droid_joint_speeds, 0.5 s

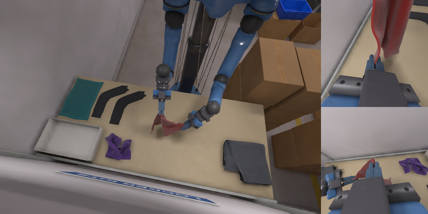R joints 7 17 135 8 -93 -1, 595 -244 421, 86 4 -52, 2 -100 -4, 4. L joints -21 27 92 27 -82 -60, 618 -104 270, 34 -63 -70, -94 -17 -31, 7. Torso joints 745. Base. Camera 909 -224 1186, -41 -3 -91, -9 100 0

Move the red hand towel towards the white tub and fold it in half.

[0.04, 0.04, -0.05, 0.12, -0.02, -0.06, 1.00, -0.25, -0.06, 0.51, -0.88, -0.30, 0.19, 0.95, 0.000, 0.000, 0.000, 0.000]
